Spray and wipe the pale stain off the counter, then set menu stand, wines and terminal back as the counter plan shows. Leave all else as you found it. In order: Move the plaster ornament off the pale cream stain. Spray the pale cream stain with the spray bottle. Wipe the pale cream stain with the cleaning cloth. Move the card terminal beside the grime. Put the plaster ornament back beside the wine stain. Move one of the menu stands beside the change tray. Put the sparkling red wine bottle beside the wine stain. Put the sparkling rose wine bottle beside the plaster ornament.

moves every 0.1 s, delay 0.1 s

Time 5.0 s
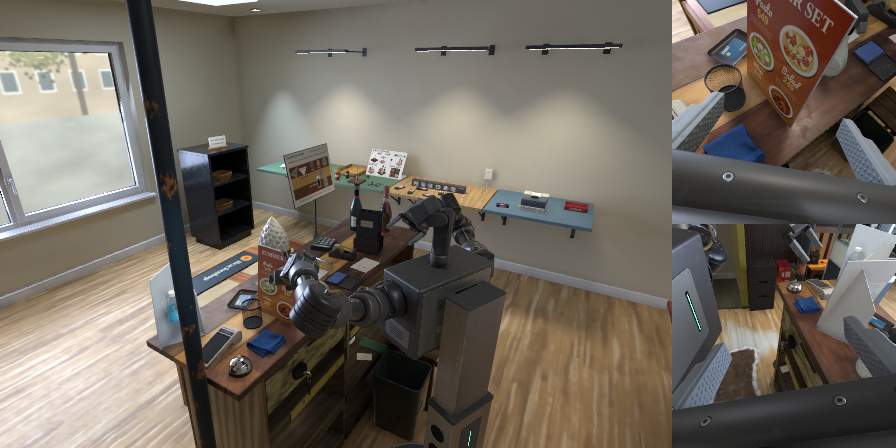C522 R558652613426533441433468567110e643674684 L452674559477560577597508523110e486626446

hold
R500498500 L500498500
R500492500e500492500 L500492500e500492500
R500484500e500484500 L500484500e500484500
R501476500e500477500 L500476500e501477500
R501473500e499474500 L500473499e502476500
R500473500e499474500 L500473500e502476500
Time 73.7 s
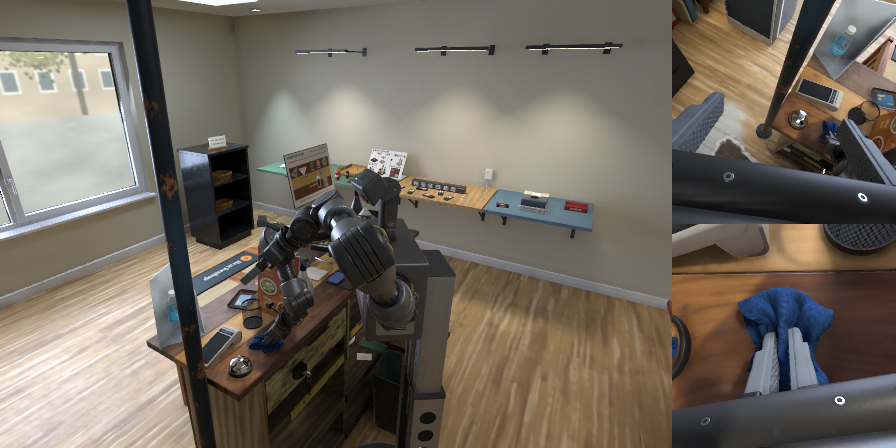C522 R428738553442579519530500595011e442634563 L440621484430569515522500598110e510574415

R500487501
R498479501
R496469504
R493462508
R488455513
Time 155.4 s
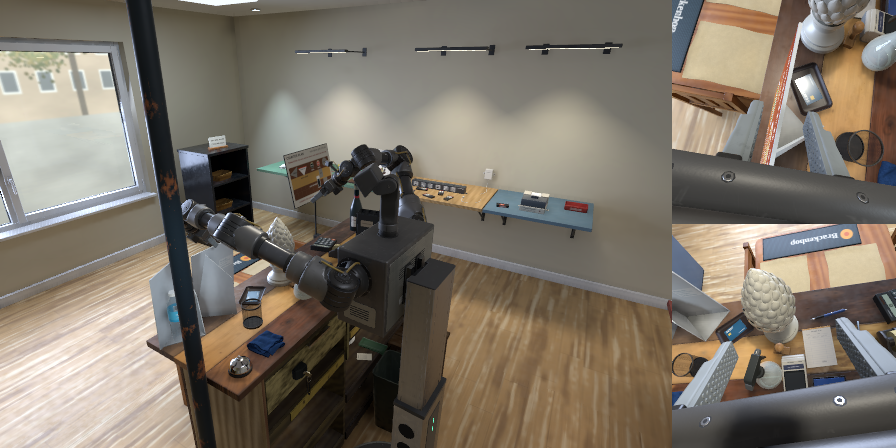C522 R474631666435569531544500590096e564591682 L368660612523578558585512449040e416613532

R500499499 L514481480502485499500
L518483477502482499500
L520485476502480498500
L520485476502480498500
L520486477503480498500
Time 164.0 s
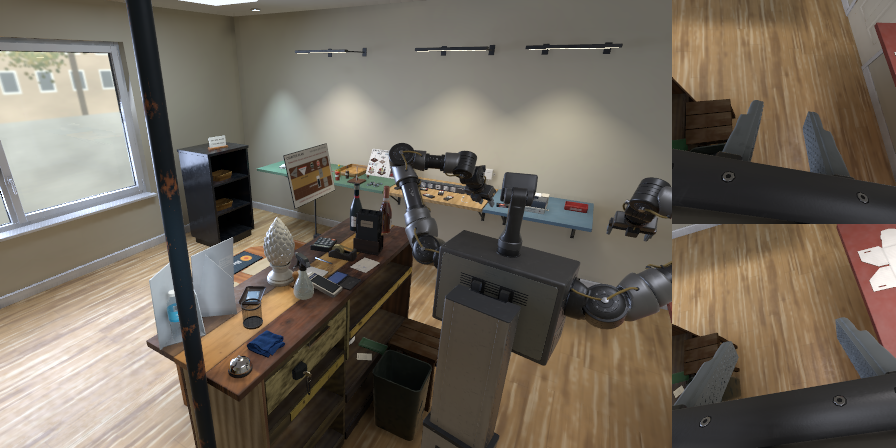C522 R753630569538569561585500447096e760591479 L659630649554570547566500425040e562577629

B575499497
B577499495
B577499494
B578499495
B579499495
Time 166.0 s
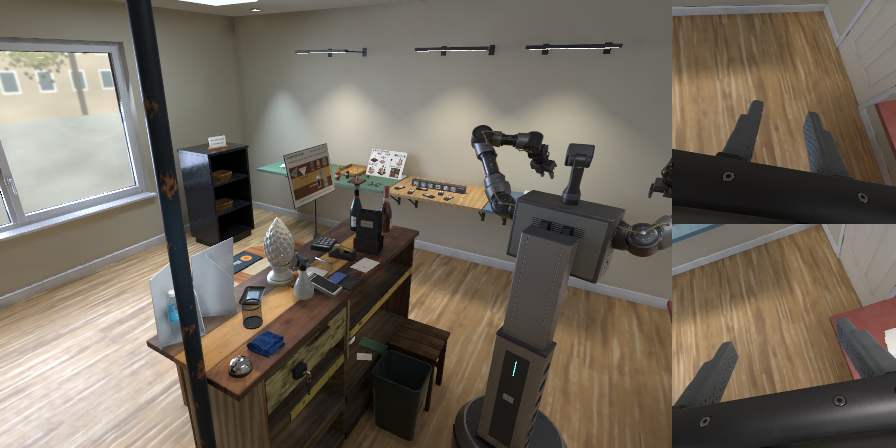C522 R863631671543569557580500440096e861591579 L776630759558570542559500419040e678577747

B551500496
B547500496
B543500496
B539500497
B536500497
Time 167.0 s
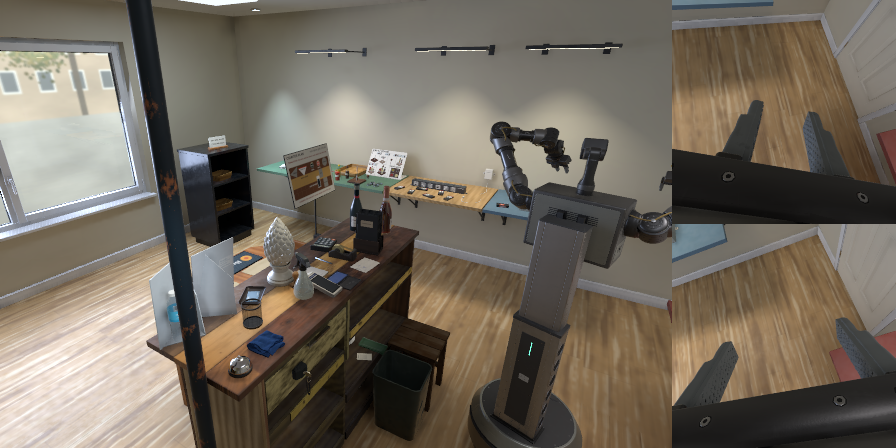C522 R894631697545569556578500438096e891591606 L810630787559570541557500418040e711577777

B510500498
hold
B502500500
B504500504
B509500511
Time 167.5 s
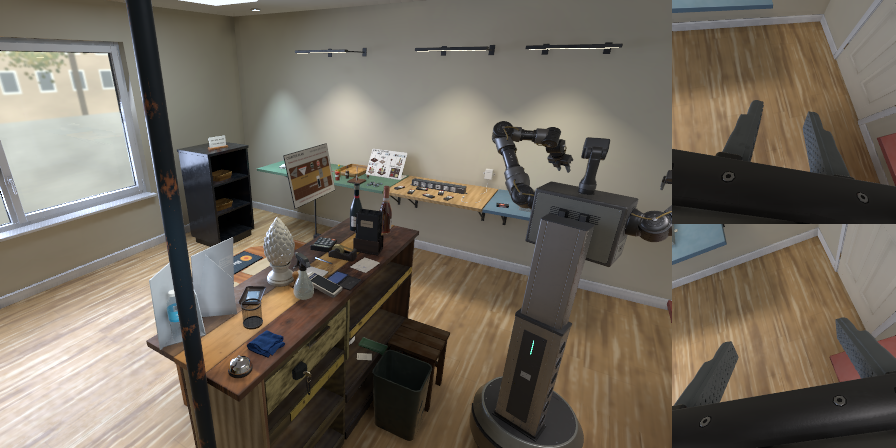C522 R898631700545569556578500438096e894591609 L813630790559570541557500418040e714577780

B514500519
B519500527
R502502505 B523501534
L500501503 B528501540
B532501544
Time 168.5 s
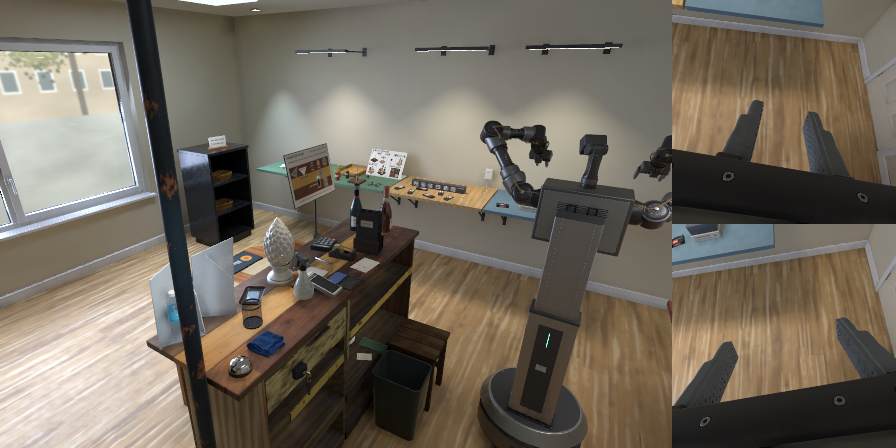C522 R898630755529569566592500460096e918591667 L793629820546569555577500436040e700577785

R498500502 L498500501 B554504573
B556504577
B558504579
B561505582
B562505586
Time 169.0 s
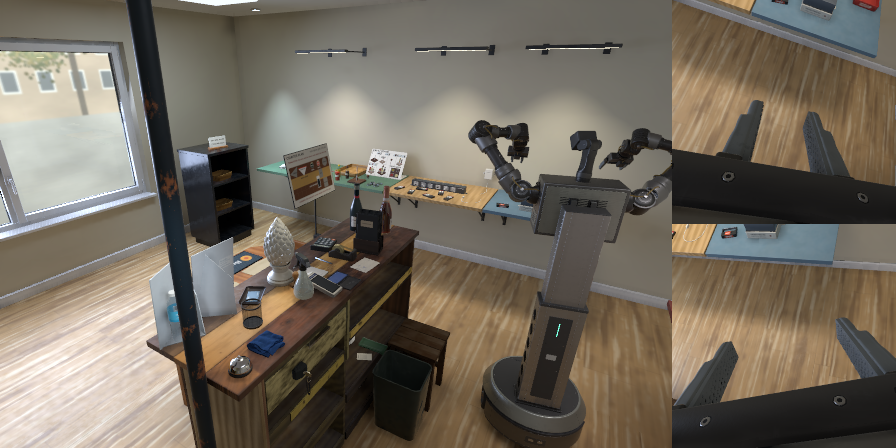C522 R884631811510569571599500486096e927591731 L765630845529570566591500459040e685577787

L498501501 B563506587
B564506586
B564505585
R497499499500499500500 B563505584
B564506588
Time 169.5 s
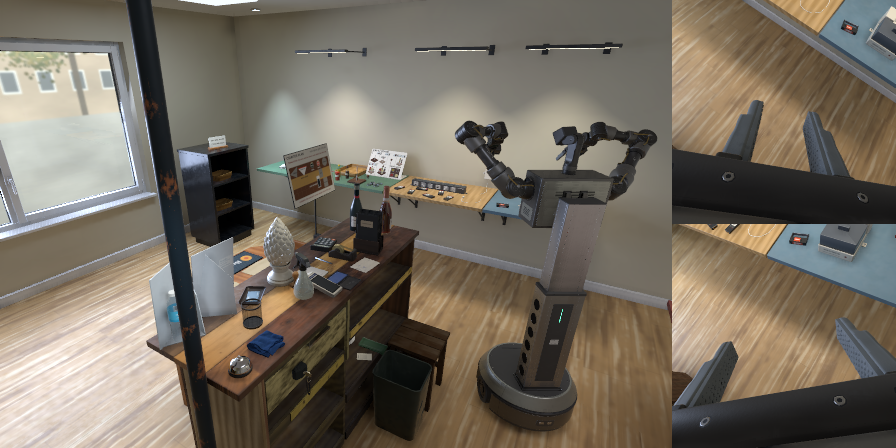C522 R848631869487570571598500518096e914591806 L725630864507570571599500490040e667577783

R499499499500500500500 B563506586
B562505582
B560505580
B559505581
B557505578
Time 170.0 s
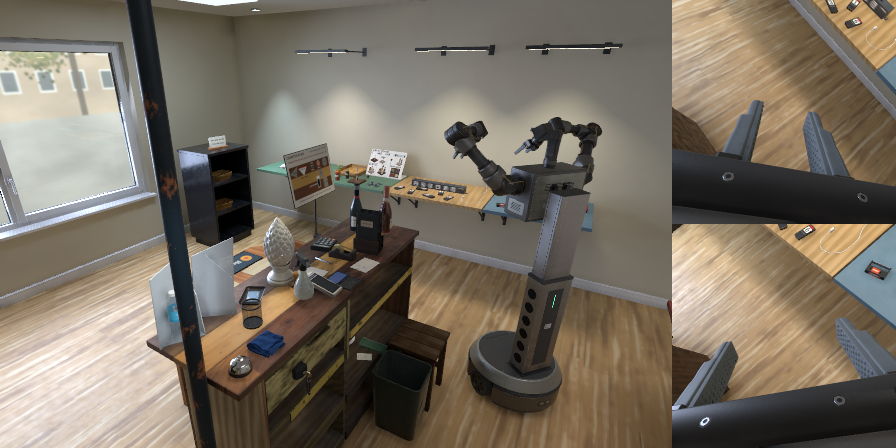C522 R797631912465570563588500548096e879591873 L681630869485570570598500521040e651577774

B554505572
B553504570
B548504564
L501499499 B546504562
R501500499 B541503555
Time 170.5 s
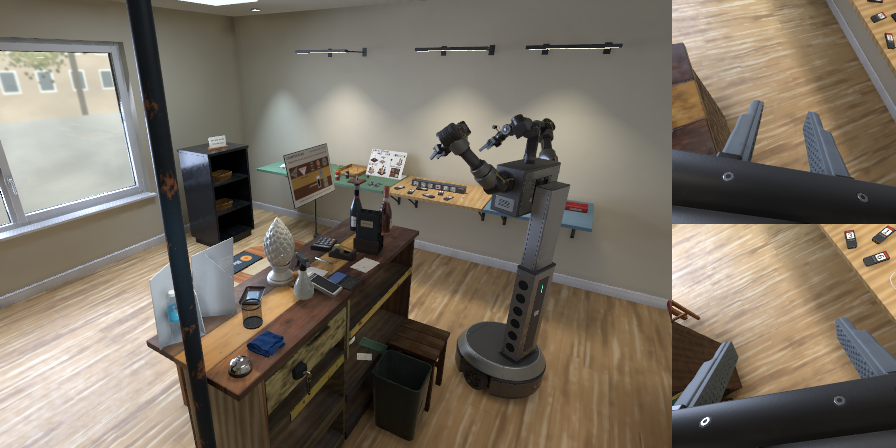C522 R743631935449570551571500570096e833591920 L643630862466570563588500547040e641577763

R502499498 B538503548
B534502543
L502499499 B529502537
B525502530
B520501525
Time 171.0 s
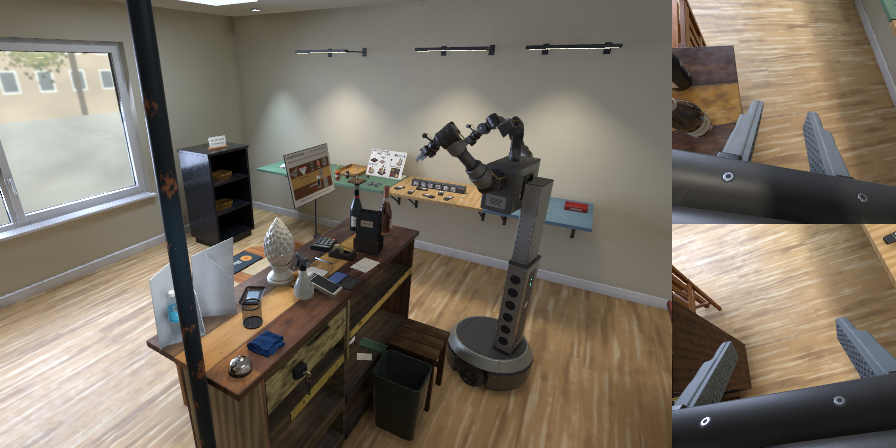C522 R703631942441570541557500582096e795591944 L619630851455570556578500563040e635577753

B516501517
R504499500 L503499500500501500500 B511501512
R504499500 B506501508
hold
hold
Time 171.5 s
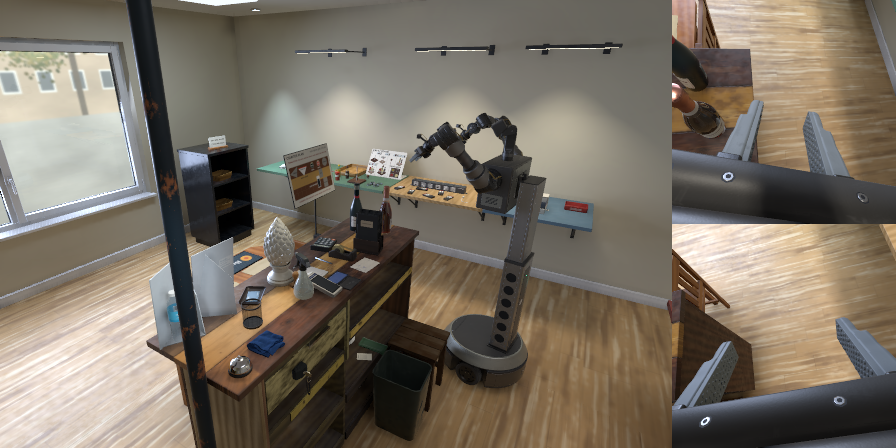C522 R689631943438570537551500586096e781591951 L611630848452570553574500567040e633578751

hold
hold
hold
hold
hold
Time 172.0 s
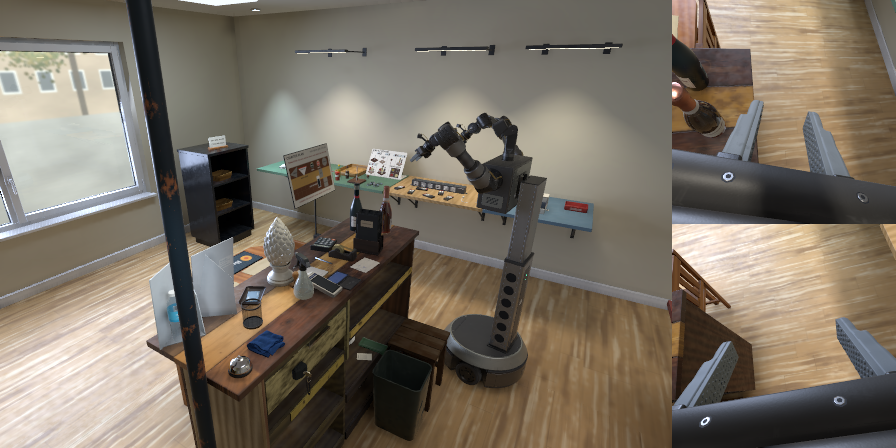C522 R690630943438569537551500586096e780591951 L611630847452570553574500567040e633578750

hold
hold
L495502499500498500536 B500500500
L487506498500495500500
L474512498500491500500
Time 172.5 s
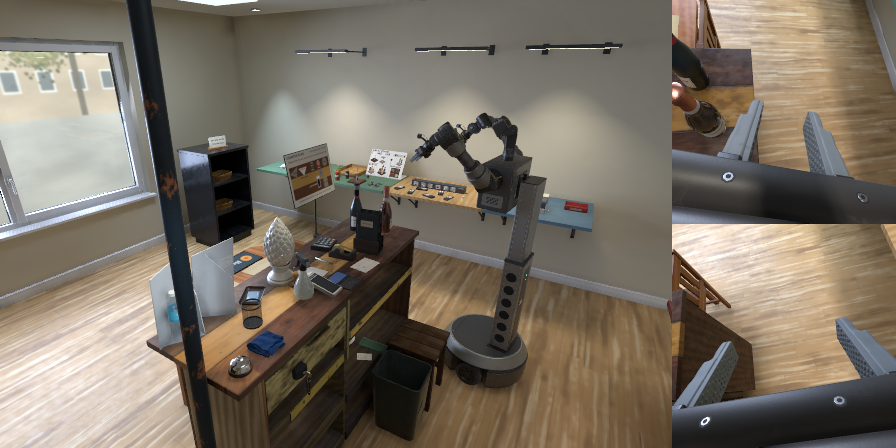C522 R689630942438569537551500586096e780591951 L611630847451570553573500568040e633578750

L464517497500487500500
L454523496500483499500
L448525495500481499500
L444527494500480499500e487510524
L444527493499479500500
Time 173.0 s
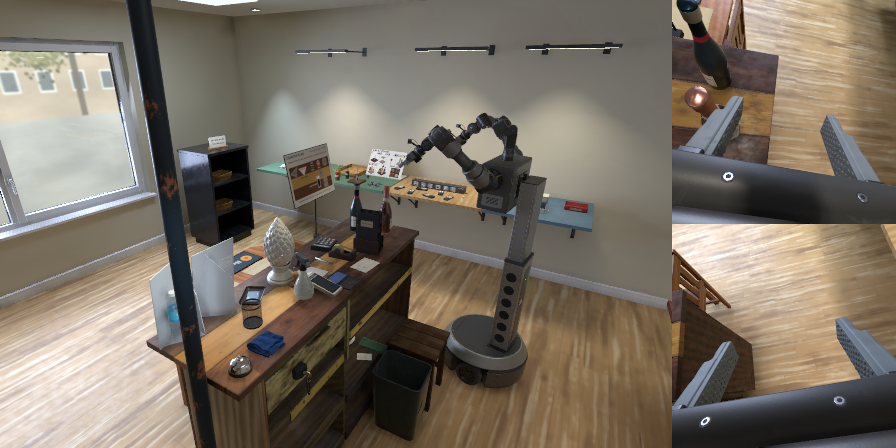C522 R689631943438569537551500586096e780591951 L593639845442570541556499583076e628581757

L445526493499479500500
L445526493500479500500
L444527493500479500500
L444527493500479500500
L445527493500479500500
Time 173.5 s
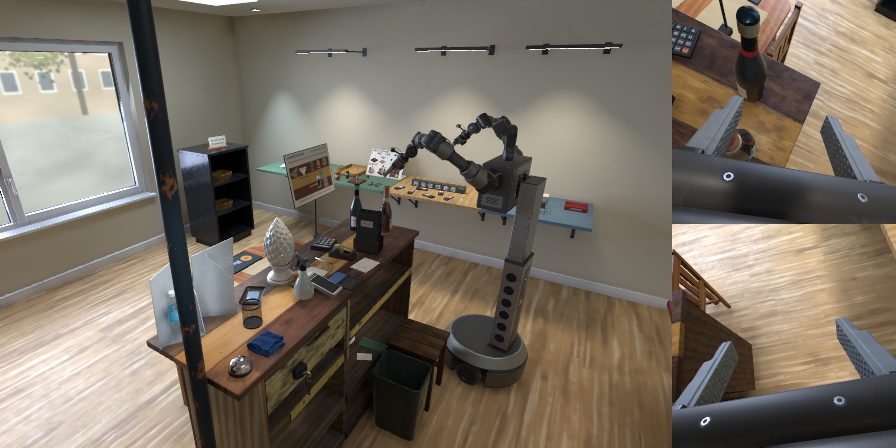C522 R689631943438569537551500586096e780591951 L566652842432572518525499597076e621588771

L446526494500480501500e487529538
L452524494499482501500e488531537
L459520495500484500500e492528536
L470514496500488500500
L481509497500492501500
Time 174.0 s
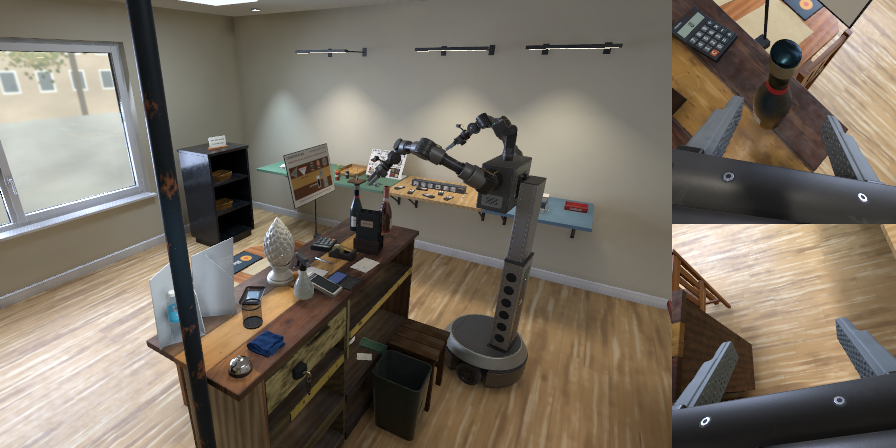C522 R689631943438569537551500586096e780591951 L541664838431572495493500600076e615601789

L491503499
hold
hold
hold
hold
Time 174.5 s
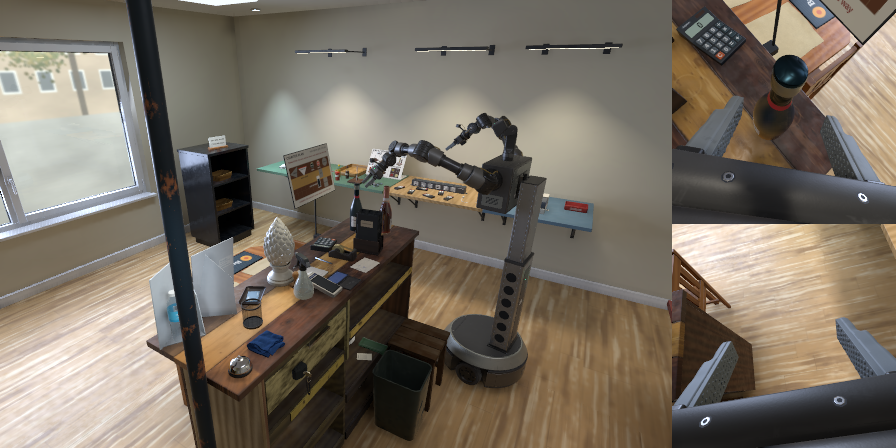C522 R689631942438569537551500586096e780591951 L536666838431572490486500599076e615605794

hold
hold
L500500500
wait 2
L496504500
L492508499500499499500
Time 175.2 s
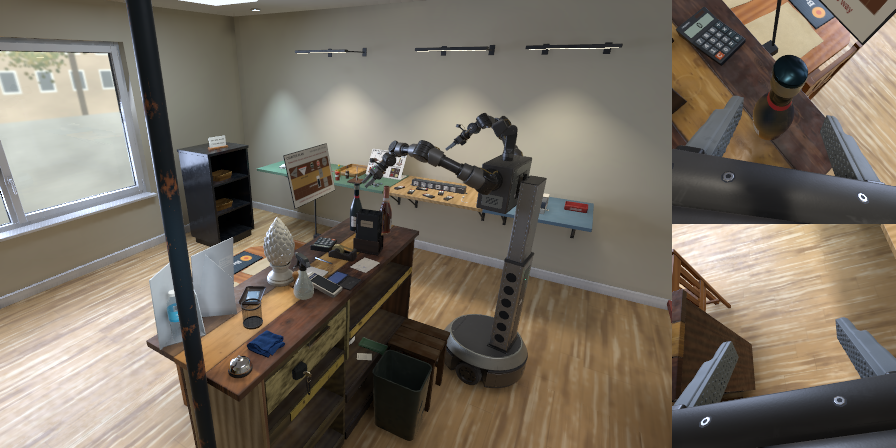C522 R689631943438569537551500586096e780591951 L536666838431572490486500599076e615605794

L487515497e492519502
L483519496e490524501
L478524495e490528502
L476524496e493526507
L479522496e494525507
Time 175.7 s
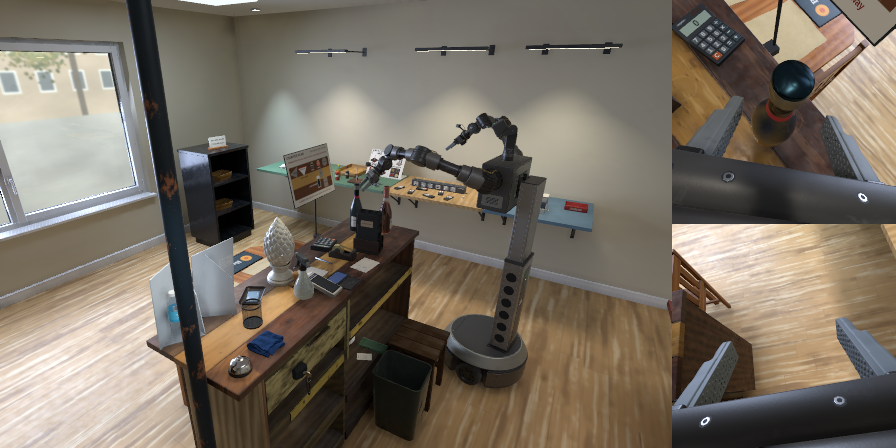C522 R689631943438569537551500586096e780591951 L529673837432572490485500599076e612613796

L484517498e496521506
L490512499
L493507499
L497503499
hold
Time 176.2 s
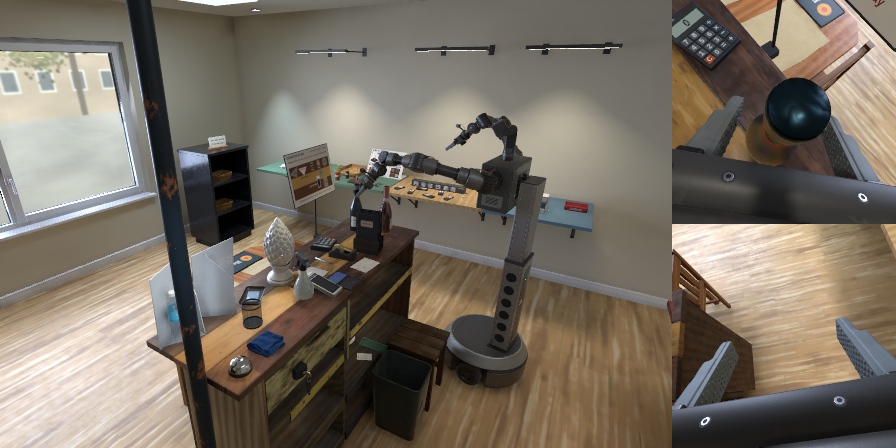C522 R689631943438569537551500586096e780591951 L521681835432572490485500599076e610622799

hold
hold
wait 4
L501500500500500500460
L501500500500500500460
L500499500500500500460
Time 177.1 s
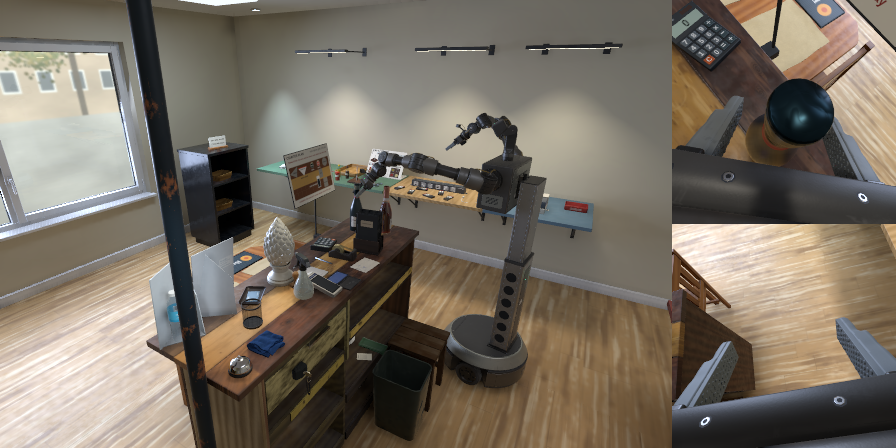C522 R689631943438569537551500586096e780591951 L521682835432572490485500599076e610623799

L500499500500500500460
L500500500500500500460
L500500500500500500460
L500500499500500500468
hold
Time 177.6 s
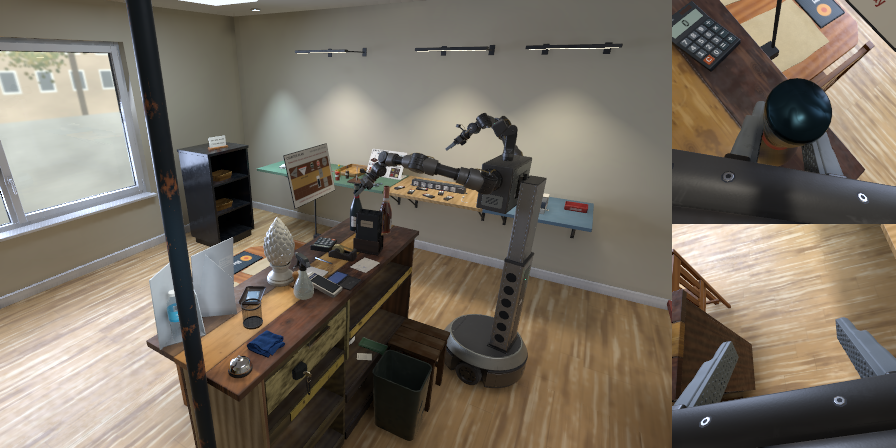C522 R689631943438569537551500586096e780591951 L521682835432572490485500599032e610623799

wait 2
L500498499
L500495499
L501489500
L503482501
L509473505500502501500
L516468509500504501500
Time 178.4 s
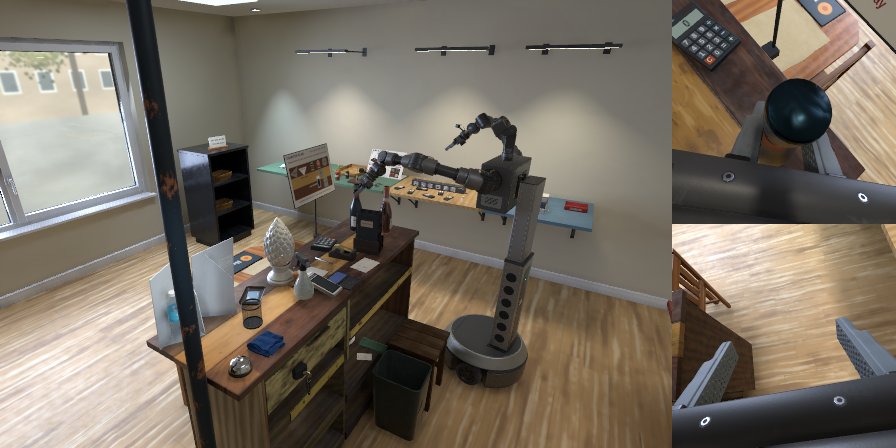C522 R688631943438570537551500586096e780591951 L521681835432573490485501599032e610622799

L527464515501506501500
L534467519501508501500
L541471525501511501500
L545476527501513500500
L548476530500514500500
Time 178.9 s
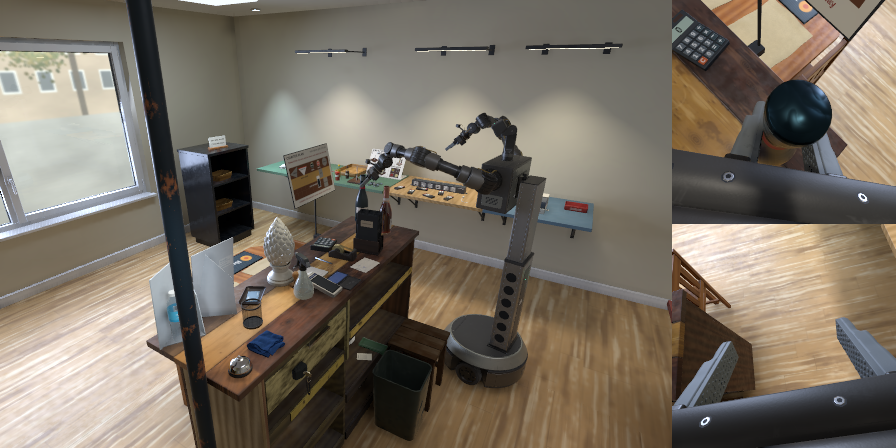C522 R689631943438570537551500586096e780591951 L532668843431572497496500600032e612611793

L549476530500514500500
L550474527500515501500e507479492
L550473523501516501500e510473488
L549472514501517500500e510472481
L548472506500517500500e509476476
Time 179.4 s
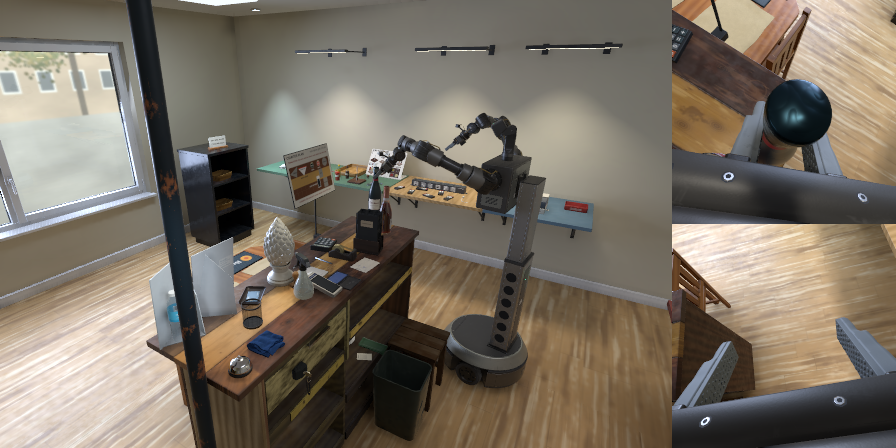C522 R689631943438570536551500586096e780591951 L554658857432572515521500598032e615602788

L546469498500518500500e507480468
L545468493500519500500e506483463
L545467489500520500500e506486459
L545467488500520500500e507489459
L546467487501520500500e508491460
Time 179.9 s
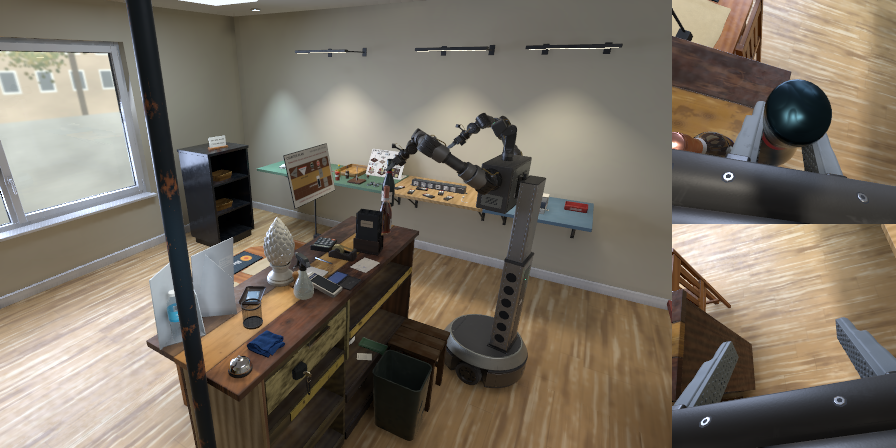C522 R689631943438570536551500586096e780591951 L575646857440572534550500587032e618593773

L546467487501520500500e508492461
L547471485501519500500e508494463
L547477483501518500500e508497465
L547484480501516500500e508500466
L545489479500514501500e507502468
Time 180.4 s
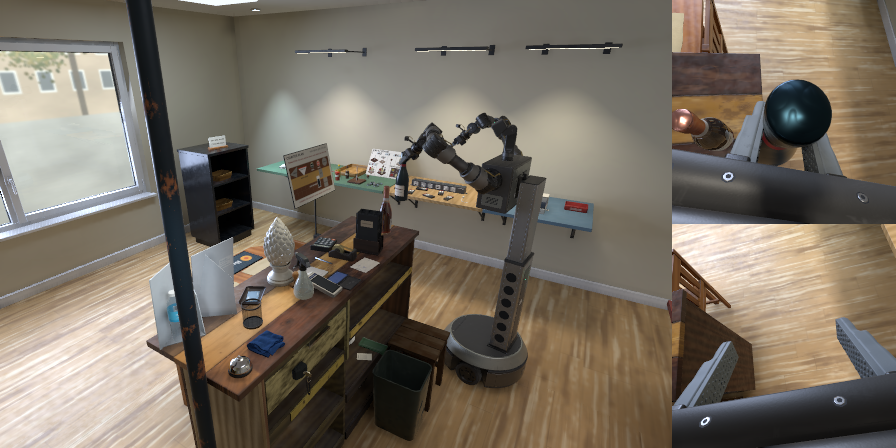C522 R689631943438570536551500586096e780591951 L597634850454572551574500567032e622590755

L540494479500511501500e506503473
L533498482500509500500e505504477
L524499487501506500500e504503483
L516499492501504500500e503502489
L509497496e502501495
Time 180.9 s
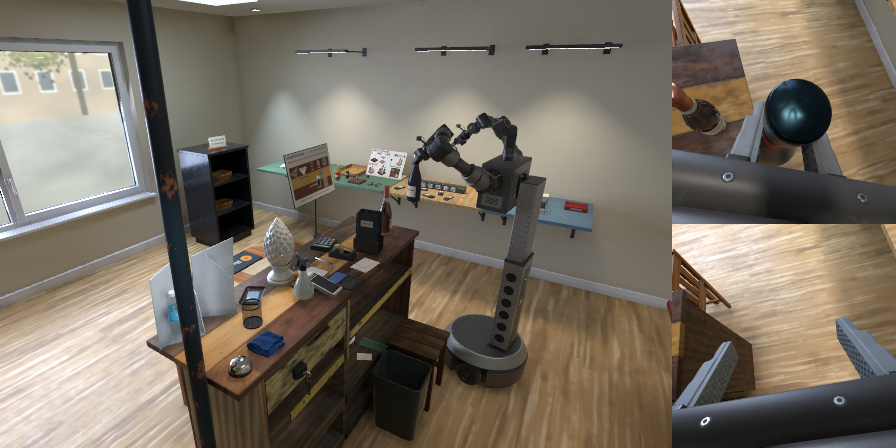C522 R689631942438570537551500586096e780591951 L614633841464572559585500553032e624591742

Le501500498
hold
L502496499
hold
B499500498
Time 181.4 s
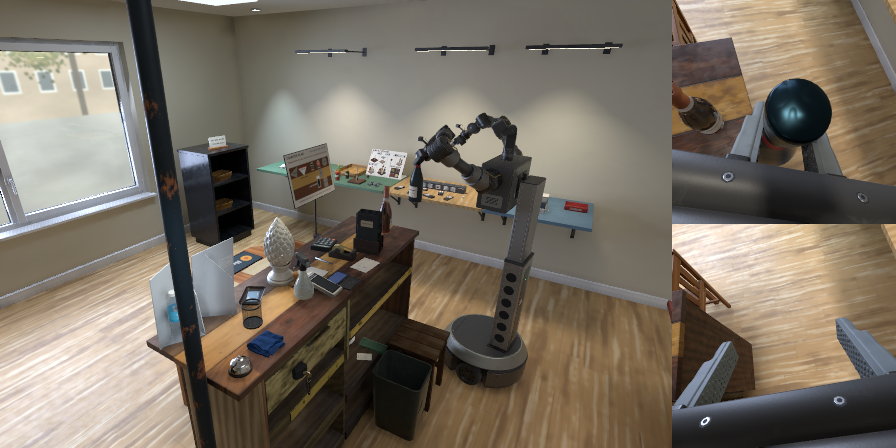C522 R689631943438570537551500586096e780591951 L615633841465572560586500551032e624592741

B496500494
B491500487
B487500480
L506494499 B482500473
R506498499 L506494499 B477501466
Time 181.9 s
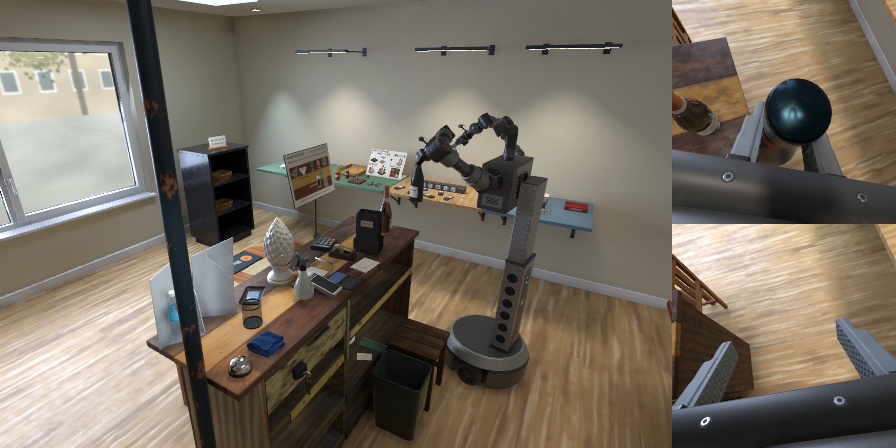C522 R695631943440570539554500584096e787591948 L618634843467572561588500548032e625592743

B473501459
B469501454
B465501450
R502499498 L502496498 B460502442
B458502435
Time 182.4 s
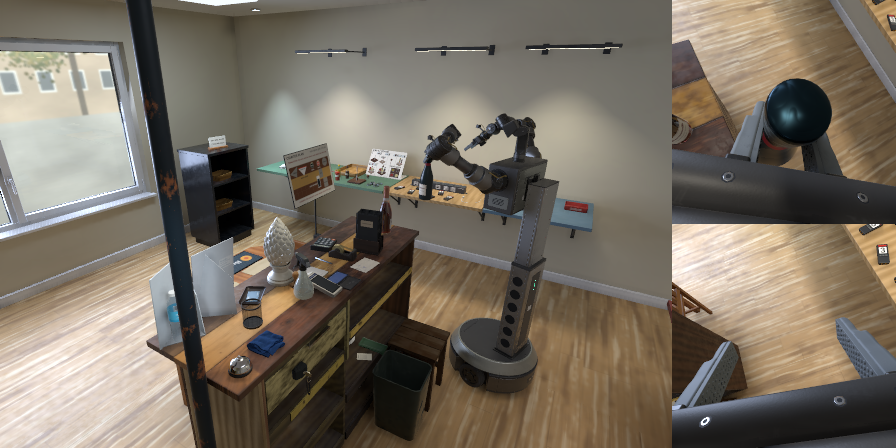C522 R727631940446570547566500575096e819591931 L636633854476572565594500534032e627592754

B455503431
R505499498 B452503428
B449504424
B447504421
L501496496 B445504418
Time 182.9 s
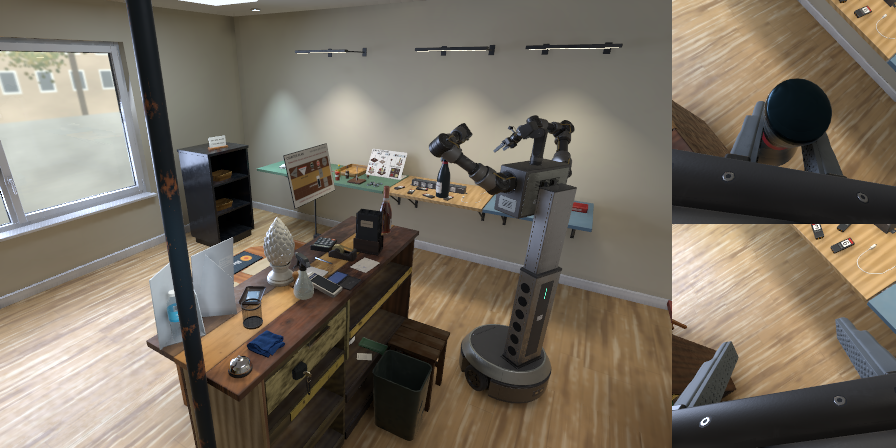C522 R778631925460570559583500556096e864591893 L668633865494572569600500510032e633592771

B443504417
B442505414
B442505413
B442505414
B442505415
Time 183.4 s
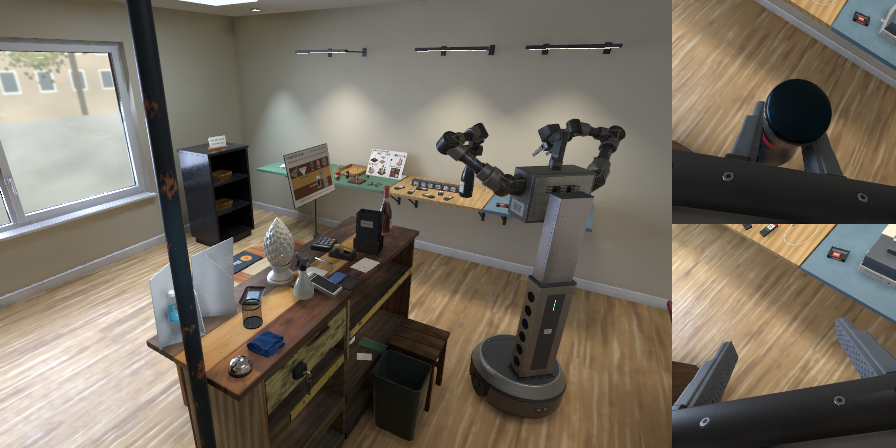C522 R832631889480570569596500528096e904591832 L709633866515572568598500478032e647592787

R499499498 B442505414
B443505415
B445505418
B445505419
B448504424
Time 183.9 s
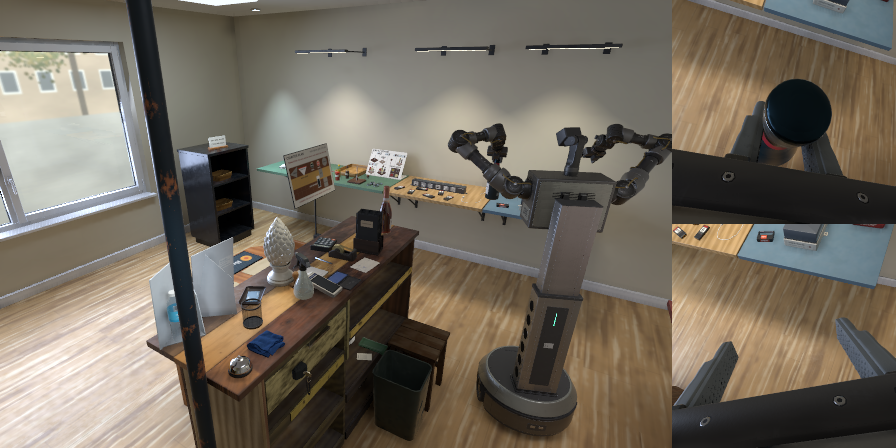C522 R873631838502570572600500497096e924591762 L748633854535572559586500449032e665592799

B450504427
B453504431
B456504434
R498499500 B459503441
B462503446
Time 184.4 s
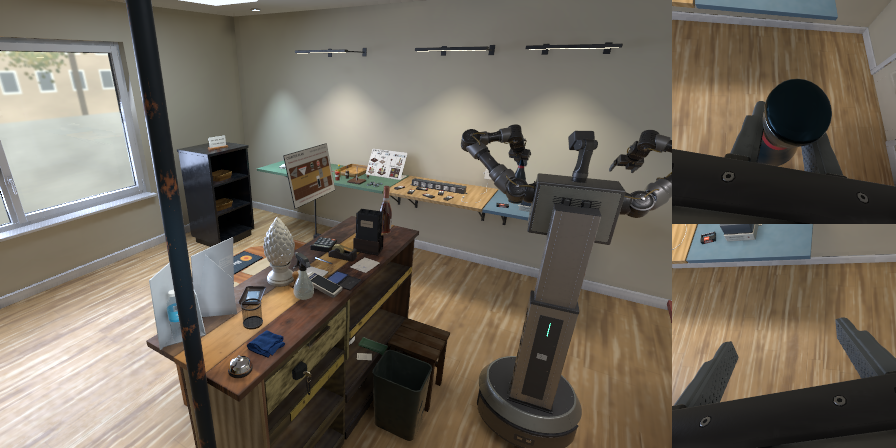C522 R893631786521569569595500470096e922591699 L778633835550572548569500428032e683592804

B466503452
L498496499 B471502459
B475502467
B480502474
R499500502 L498497501 B484501479
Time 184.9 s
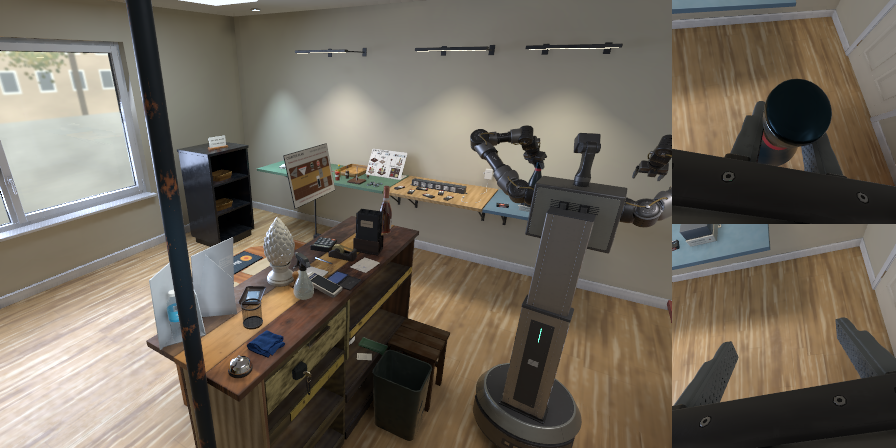C522 R899630749533569564588500453096e912591659 L794633818558572538555500417032e695592805

B489501486
L497497500 B494501492
R500500501
B497501498
L500496499 B493501498
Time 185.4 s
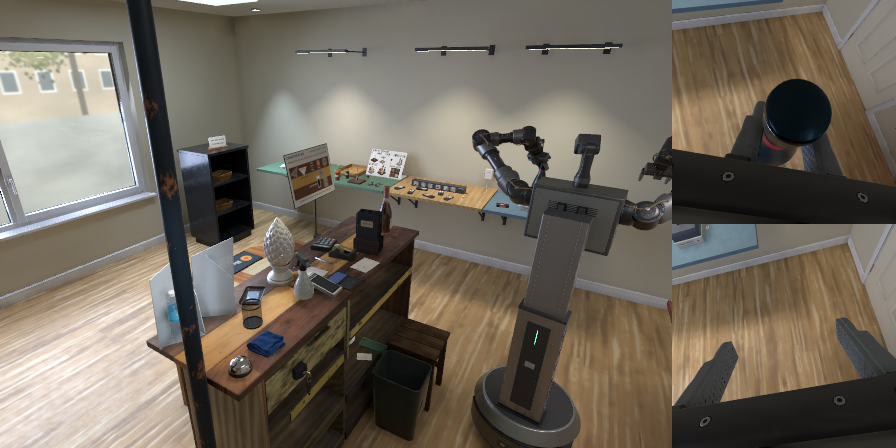C522 R898630740536569562586500449096e907591649 L796633813559572535551500414032e697592804

B487501498
B482501502
B477501504
B473501507
B468500509
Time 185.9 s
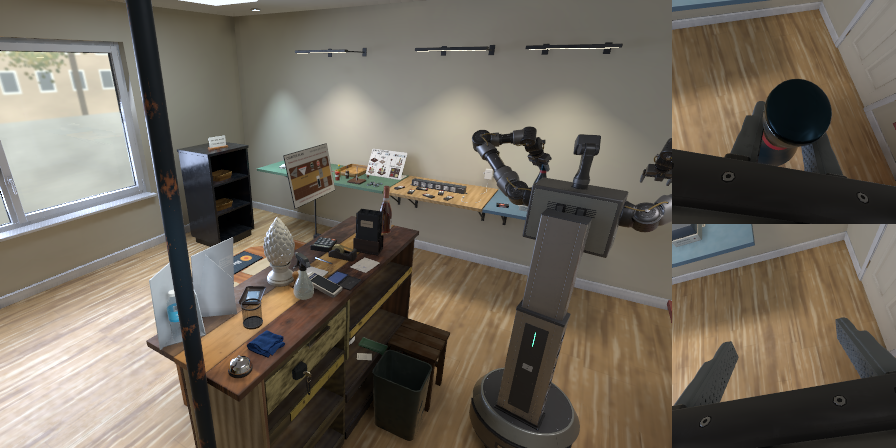C522 R896631732537570561585500448096e902591640 L795633807560572534550500413032e695592800

B464500512
B460500511
B455499510
B451499510
B447499509
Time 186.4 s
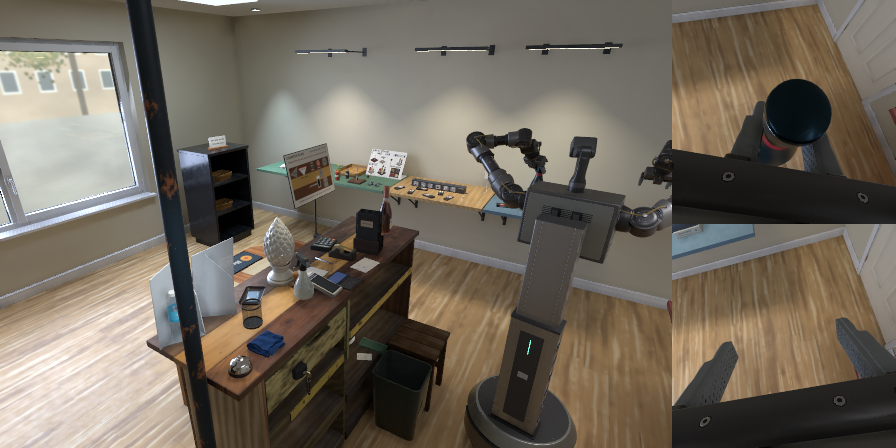C522 R883631718537570561585500448096e889591626 L782634793560572534550500413032e682592785

B443499507
B440498507
B436498506
B433498504
B432498502
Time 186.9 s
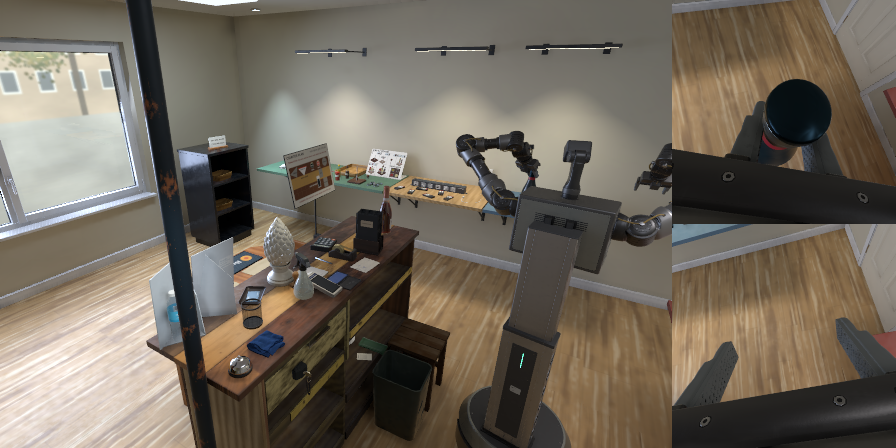C522 R862631696537570562586500449096e870591604 L761633770560572535551500414032e661592761

B430498502
B428498500
B424498498
B424499498
B424499497
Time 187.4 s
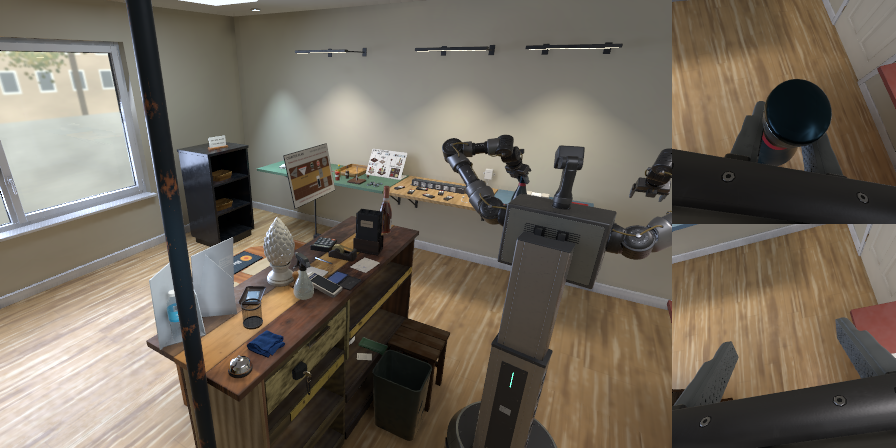C522 R838631668536570562586500450096e847591577 L736633741559572536552500415032e636592731

B422499498
B423499499
B421499498
B422499498
B422499498
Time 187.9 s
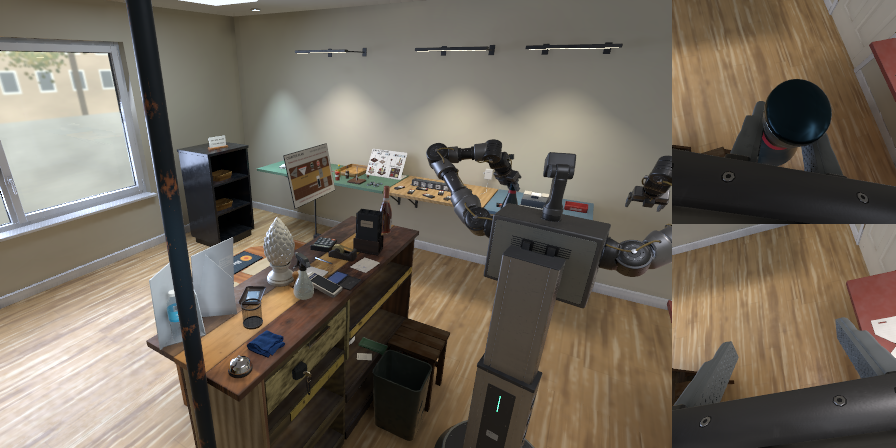C522 R812631637536570562586500450096e822591545 L710633709559572536552500415032e610592699

B423500498
B424500498
B427500500
B428500501
B430500500
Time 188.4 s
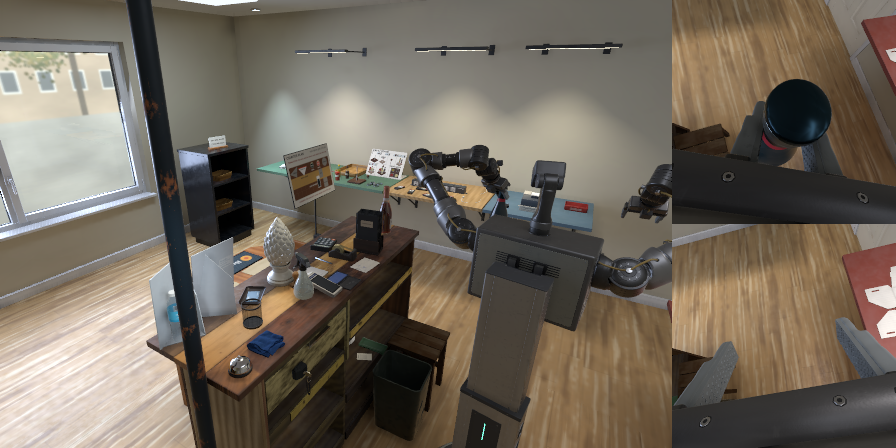C522 R787630605536569562586500450096e797591514 L685633677559572536552500414032e586592668

B433500500
B436500500
B438500500
B441500500
B445500500
